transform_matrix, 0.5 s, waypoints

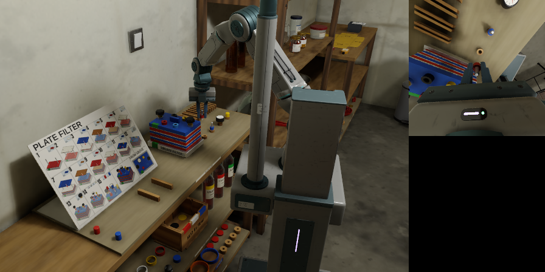R 349 429 130, 0 1 -100, 25 -97 -1, 17. Base. Camera -1087 77 833, 85 20 -48, 23 -97 0
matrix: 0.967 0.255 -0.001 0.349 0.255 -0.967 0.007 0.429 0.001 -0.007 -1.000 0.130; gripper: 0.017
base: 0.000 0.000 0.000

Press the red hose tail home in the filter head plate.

matrix: 0.924 0.383 -0.001 0.285 0.383 -0.924 0.008 0.504 0.002 -0.008 -1.000 0.197; gripper: 0.000
base: 0.000 0.000 0.001
